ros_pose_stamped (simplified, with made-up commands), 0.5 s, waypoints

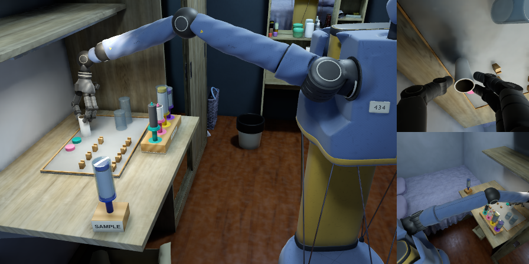R -218 -1222 962, 31 -13 -94, 60 79 10, 43, tips 0 -33 177, 15 32 178, -15 32 178. Base. Camera 1242 -714 1658, -88 1 -48, 3 100 -2
pose: {position: {x: -0.2181, y: -1.2225, z: 0.9622}, orientation: {x: 0.323, y: 0.931, z: -0.008, w: 0.171}}
gripper: {position: 0.0428}
thumb: {thumb_x: 0.0000, thumb_y: -0.0332, thumb_z: 0.1768}
index: {index_x: 0.0152, index_y: 0.0320, index_z: 0.1781}
middle: {middle_x: -0.0152, middle_y: 0.0322, middle_z: 0.1779}
base: {forward: 0.0000, left: 0.0000, turn_left: 0.000}

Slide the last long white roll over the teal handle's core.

pose: {position: {x: -0.2182, y: -1.2217, z: 0.9583}, orientation: {x: 0.324, y: 0.931, z: -0.011, w: 0.169}}
gripper: {position: 0.0335}
thumb: {thumb_x: 0.0000, thumb_y: -0.0273, thumb_z: 0.1757}
index: {index_x: 0.0152, index_y: 0.0277, index_z: 0.1778}
middle: {middle_x: -0.0152, middle_y: 0.0282, middle_z: 0.1777}
base: {forward: 0.0000, left: 0.0000, turn_left: -0.001}
